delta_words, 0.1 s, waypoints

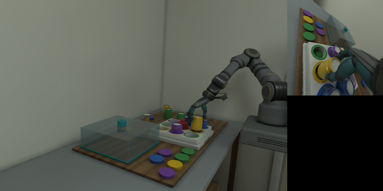R 281 303 1048, 0 100 0, -99 0 -17, 47, tips 12 9 104, 18 68 105, 3 69 105. Base. Camera 420, 1 18 98, 100 -4 0

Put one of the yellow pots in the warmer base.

R right 1 down 1 tipaway 0 close 15t501521497i499486498m501492499 B500500500
